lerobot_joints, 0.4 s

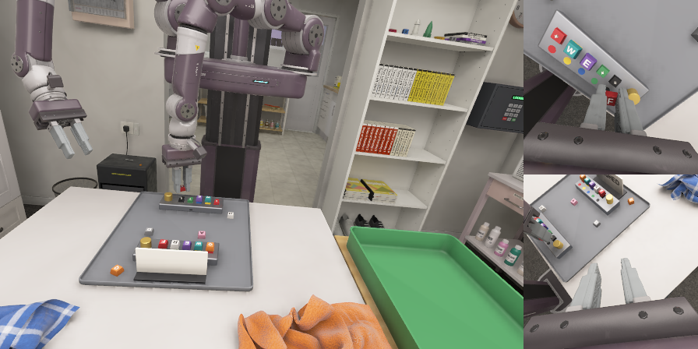R joints 55 43 42 85 60 45 14, 348 -361 172, 37 54 -76, 82 -57 0, 31. L joints -55 75 2 95 -1 9 -94, 281 -130 64, 0 1 -100, 50 -87 -1, 17. Torso joints 904. Base. Camera 1004 2 433, -91 11 -39, 7 99 13
{"right_j1.pos": 54.9, "right_j2.pos": 43.2, "right_j3.pos": 41.6, "right_j4.pos": 84.6, "right_j5.pos": 59.7, "right_j6.pos": 45.3, "right_j7.pos": 13.7, "right_grip.pos": 33, "left_j1.pos": -55.3, "left_j2.pos": 74.7, "left_j3.pos": 2.3, "left_j4.pos": 94.9, "left_j5.pos": -0.8, "left_j6.pos": 8.6, "left_j7.pos": -94.1, "left_grip.pos": 18, "t1.pos": 903.8, "forward.pos": 0.0, "left.pos": 0.0, "turn_left.pos": 0.0}

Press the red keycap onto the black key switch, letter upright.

{"right_j1.pos": 54.9, "right_j2.pos": 43.3, "right_j3.pos": 41.6, "right_j4.pos": 84.6, "right_j5.pos": 59.7, "right_j6.pos": 45.3, "right_j7.pos": 13.7, "right_grip.pos": 33, "left_j1.pos": -55.2, "left_j2.pos": 74.6, "left_j3.pos": 2.7, "left_j4.pos": 95.1, "left_j5.pos": -1.2, "left_j6.pos": 8.1, "left_j7.pos": -101.3, "left_grip.pos": 0, "t1.pos": 903.8, "forward.pos": 0.1, "left.pos": -0.1, "turn_left.pos": 0.0}
